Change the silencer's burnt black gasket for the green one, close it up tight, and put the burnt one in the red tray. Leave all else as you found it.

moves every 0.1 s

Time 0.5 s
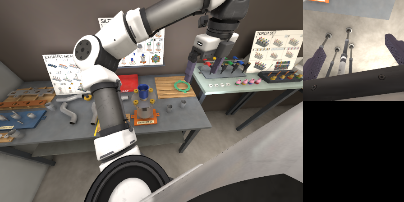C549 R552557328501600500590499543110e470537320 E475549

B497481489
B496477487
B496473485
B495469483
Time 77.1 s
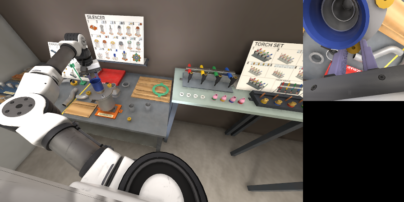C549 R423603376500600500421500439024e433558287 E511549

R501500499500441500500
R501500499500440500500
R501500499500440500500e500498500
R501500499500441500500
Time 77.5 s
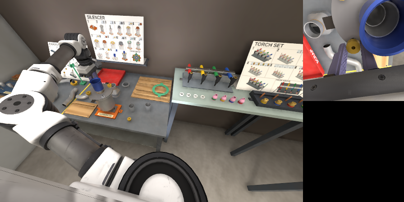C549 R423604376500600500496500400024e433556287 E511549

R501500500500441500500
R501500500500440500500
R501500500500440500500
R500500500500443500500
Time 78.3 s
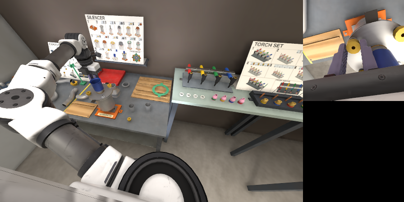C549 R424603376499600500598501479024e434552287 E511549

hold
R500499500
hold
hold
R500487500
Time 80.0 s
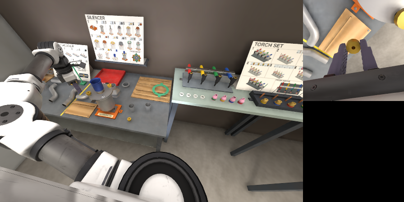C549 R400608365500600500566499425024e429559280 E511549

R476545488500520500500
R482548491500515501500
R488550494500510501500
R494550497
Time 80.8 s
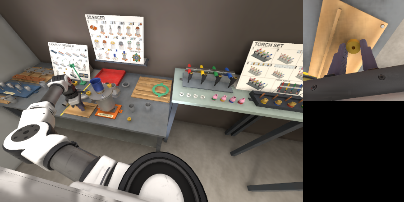C549 R390647360500600500543500410024e426578277 E511549

R500511500
R500506500
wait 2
R500502500
R500503500
R500500500
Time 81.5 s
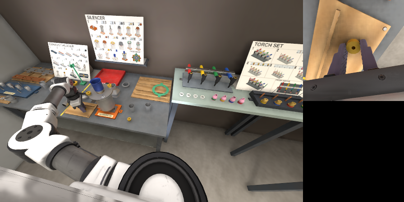C549 R389650360500600500543500410024e426579278 E511549

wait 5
R500500500500500500513
hold
hold
hold
hold
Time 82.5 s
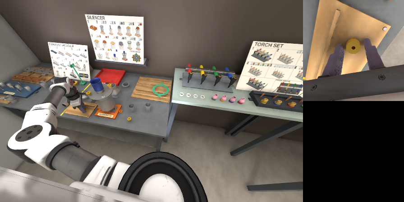C549 R390650360500600500543500410037e426579278 E511549

hold
R500499500
R500488500
R500474500
R500460500
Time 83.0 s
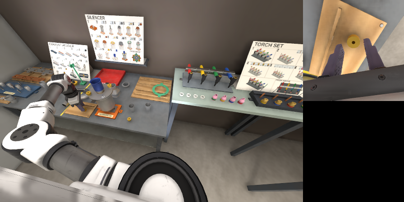C549 R390645360500600500543500410037e426576277 E511549

R500451500500501500500
R501446500500505500500
R502445500500510500500
R506446499500521499500
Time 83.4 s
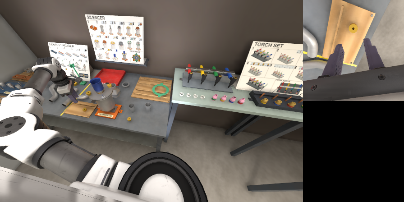C549 R390620360499600500533500406037e427565277 E511549

R510449499500532499497
R512459498499544500500
R515469498499552500500
R516481498500556499500
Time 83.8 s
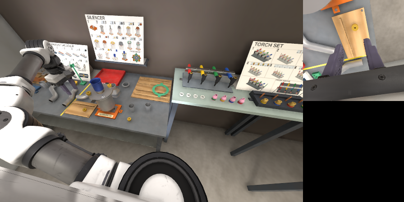C549 R396603359500600500467500406034e428557275 E511549

R516489497500557499500
R516494497500557500500
R516495497500556500500
R516495497499556499500
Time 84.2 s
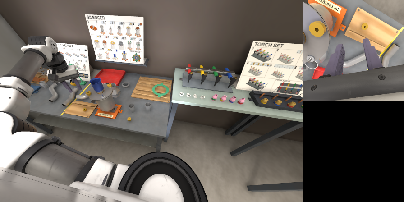C549 R403601358500600500408500461034e427556272 E511549

R516495498499557499500
R516495498500557499500
R516495497500557500500
R516495497500557500500
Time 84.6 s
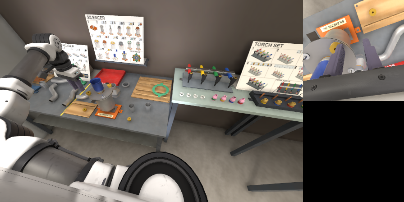C549 R410598356499600500409499542034e426557269 E511549

R517496498499556499500
R516496498499556499500
R516495498500556499500
R515495497500553500500e500496496
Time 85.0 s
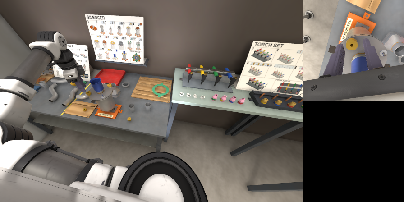C549 R417596355500600500469500595034e426558268 E511549

R513496498500546500500e501492496
R508497499500529500500e501494498
hold
R500500500499502500500
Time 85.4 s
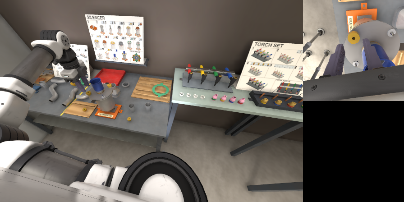C549 R419595355500600500503500600034e426556267 E511549

R500500500
hold
R500501500
R500507500
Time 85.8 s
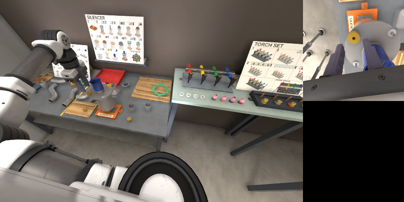C549 R419596355499600500504500600034e426556267 E511549

R500514501
R500517501
R500516500
R500514500
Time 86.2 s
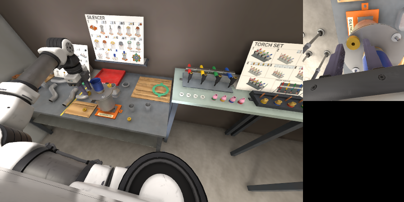C549 R419602355499600499504501600034e425559267 E511549

R500512500
R500508500
hold
hold
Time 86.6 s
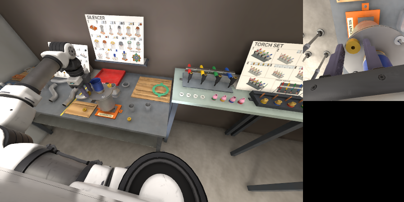C549 R419605355500600499503501600034e425561266 E511549

R500499500501500500465
hold
hold
hold
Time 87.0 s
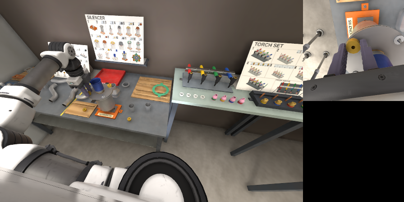C549 R419605355500600500503500600024e424561266 E511549

hold
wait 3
R500500500500488500500
R500500500500474500500
R500500500500459500500
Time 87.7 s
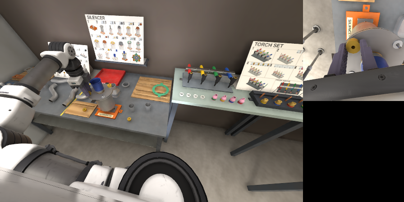C549 R419605355500600500492500600024e425560266 E511549

R500500500500447500500
R500500500500442500500
R500500500500441500500
R500500500500440500500
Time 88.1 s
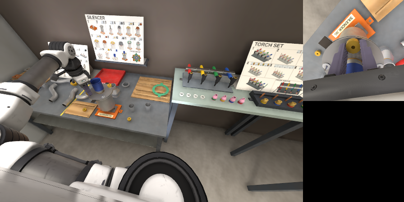C549 R419605356500600500419500559024e425557266 E511549

R500500499500440500500
R500500499500441500500
R500500499500441500500
R500501499500441501500
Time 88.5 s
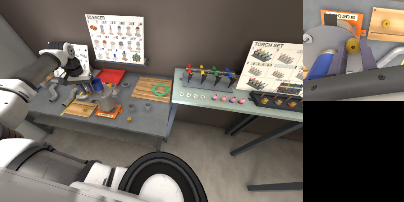C549 R419605356500600500403500476024e427553266 E511549

R500501499500441501500
R501501499500441501500
R501501499500440500500e501496499
R501501499500441500500e500500499
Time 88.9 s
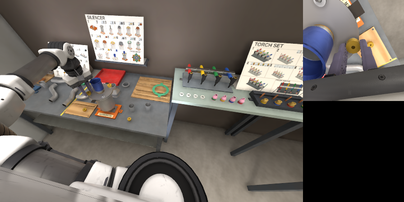C549 R419605356500600500456500410024e428549265 E511549

R501501499500441500500
R502500499500441500500e500500500
R502500499500441500500e498504500
R502500499500441500500
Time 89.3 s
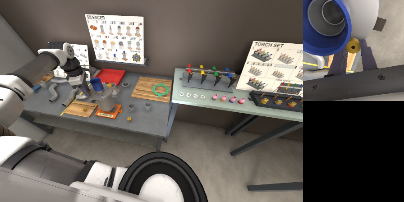C549 R419605355500600500529500404024e428549265 E511549

R502501500500443500500
R502501500500453500500
R502501500500465500511
R501501500500481500500
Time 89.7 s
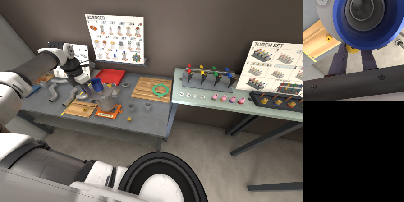C549 R419605355500600500589500454024e429546265 E511549

hold
hold
hold
R500500500
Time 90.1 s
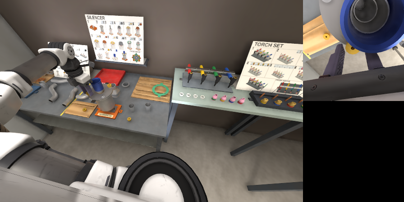C549 R419605355500600500591500459035e429545265 E511549

R500499500500502500500
R499495499500512500500
R498491499500525500500e496509498
R497491498500540500500e492519498
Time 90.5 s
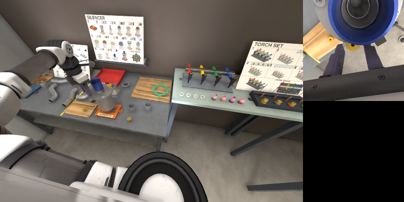C549 R419602355500600500578500438035e429547265 E511549

R496494498500552500500
R497498499500558500500
R500499500500559499500
R501500500499559499500
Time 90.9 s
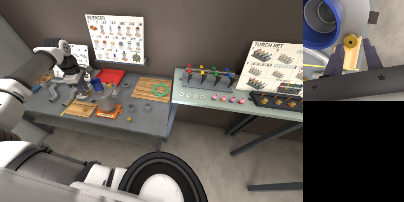C549 R418602354500600500506500400035e426553264 E511549

R500500501500559500500e499504501
R500500500500559500500
R500500500500559500500
R500500501500560500500
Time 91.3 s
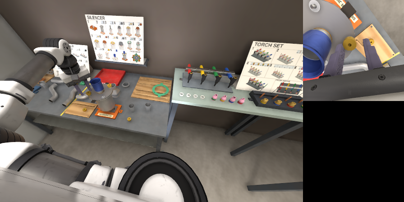C549 R418602354500600500428500431035e426555265 E511549

R500500501500560500500
R500500500500559500500
R501500500500559499500
R500500500499559500500
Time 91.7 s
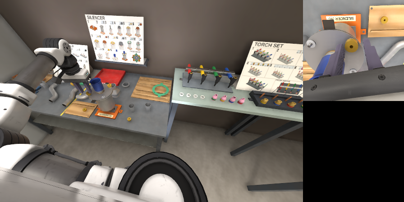C549 R418602354500600500400500499035e425559265 E511549

R500500500499559500500
R500500500500559500500
R500501500500559499500
R502502501500559499500
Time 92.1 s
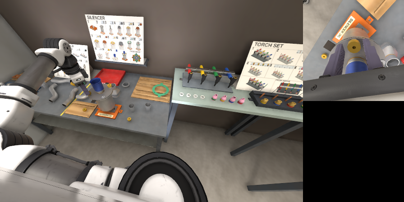C549 R418602354500600500443500582035e424561266 E511549

R503504502500557500500e500501502
R503507503500547500500e500503502
R503509502500534500465
R502507501500519500500
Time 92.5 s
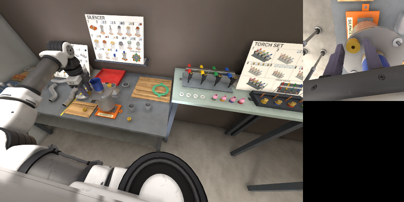C549 R419605355500600500501500600035e424563266 E511549

hold
hold
hold
hold
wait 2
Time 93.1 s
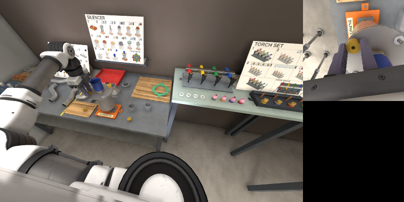C549 R419605355500600500503500600024e424564266 E511549

R500500500500488500500
R500500500500474500500
R500500500500459500500
R500500500500448500500
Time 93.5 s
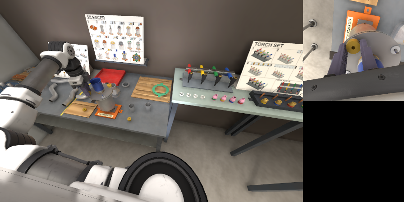C549 R419605355500600500478500598024e424563266 E511549

R500500500500442500500
R500500500500441500500
R500500500500441500500
R500500500500441501500
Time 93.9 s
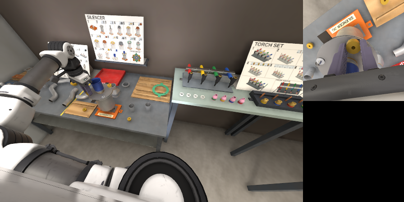C549 R419605355500600500408500540024e425560266 E511549

R500500499500440501500
R500500499500440501500
R501500499500441501500
R501500499500441501500
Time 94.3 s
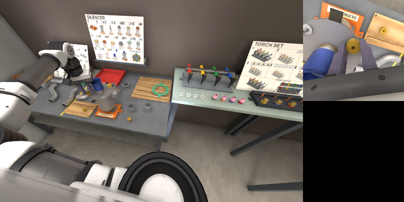C549 R419605355500600500411500455024e426556266 E511549

R501500499500441500500
R501500499500441500500
R501500499500441500500
R501500500500441500500
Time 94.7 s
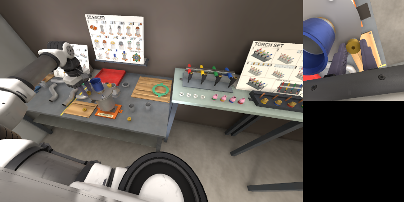C549 R419604355500600500476500403024e427552265 E511549

R501500500500441500500
R501500500500441500500
R501500500500441500500e500500501
R501500500500443500500e498505500
